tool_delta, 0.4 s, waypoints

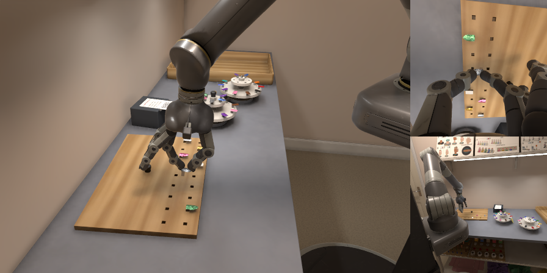R -39 467 676, -7 100 0, -99 -7 8, 5, tips 0 -16 176, 30 101 173, 0 13 178, -30 100 173. Base. Camera 580, 1 50 87, 100 -2 0

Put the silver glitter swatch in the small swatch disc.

R386470487499500500495t500505498i500499501m500492497r500500500 B500500500
